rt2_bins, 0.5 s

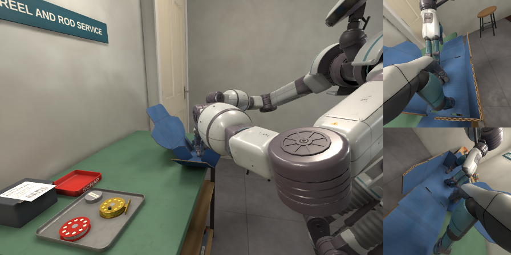R 717 -157 858, 39 -1 -92, 3 100 0, 119, tips 21 -21 148, 30 137 149, 6 137 151. L 662 33 843, 0 0 -100, -40 92 0, 50, tips 21 -21 153, 30 -91 154, 6 -92 154. Base. Camera 518 856 1211, 23 -94 -27, -97 -23 -1

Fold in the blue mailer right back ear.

0 125 122 165 128 128 128 0 128 128 128 128 128 128 127 128 127 128 128 127 128 128 128 156 128 129 128 128 127 129 128 128 128 128 128 128
